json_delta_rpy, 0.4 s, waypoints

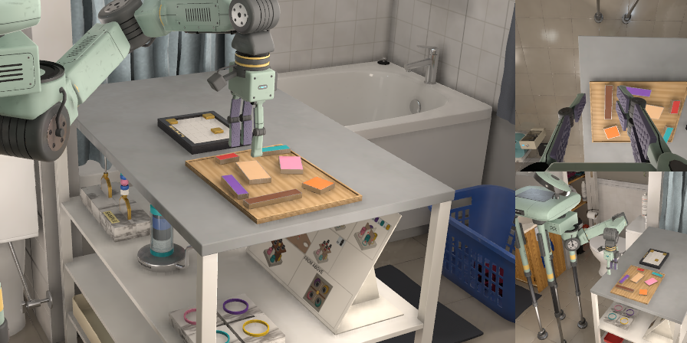R 604 -117 159, -1 0 -100, -2 100 0, 51. Base. Camera -120 -1435 745, 45 80 -39, 88 -48 4

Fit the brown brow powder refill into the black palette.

{"arm": {"position": {"x": 80.9, "y": 41.2, "z": -96.1}, "rotation": {"roll": 0.0, "pitch": -0.3, "yaw": 0.9}, "grip": 0.29}}
